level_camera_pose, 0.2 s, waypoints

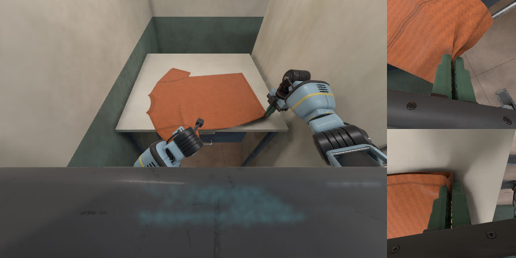R 401 527 482, -9 100 -1, 20 1 -98, 4. L -38 523 310, -11 84 53, 67 45 -59, 4. Base. Head 0 54. Camera 714, 0 81 58, 100 0 0
R600632370491600499520501402004 L491631328489584553567545441004 B500500500 E500500

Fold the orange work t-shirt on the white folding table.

R600632371491600499520501402002 L491631328489585552566545441002 B466507500
